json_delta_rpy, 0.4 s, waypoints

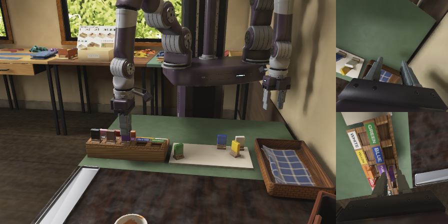R 301 -433 111, 1 -1 -100, 93 -35 1, 28. L 276 160 146, 0 0 -100, 5 100 0, 50. Base. Camera 1214 -479 525, -91 20 -36, 21 98 0

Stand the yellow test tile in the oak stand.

{"right": {"position": {"x": 5.7, "y": 24.7, "z": 27.3}, "rotation": {"roll": 0.1, "pitch": 0.4, "yaw": 1.0}}, "left": {"position": {"x": -0.2, "y": 0.2, "z": 0.0}, "rotation": {"roll": -0.1, "pitch": 0.0, "yaw": 0.0}}, "base": {"forward": 0.1, "left": 0.0, "turn_left": 0.0}}
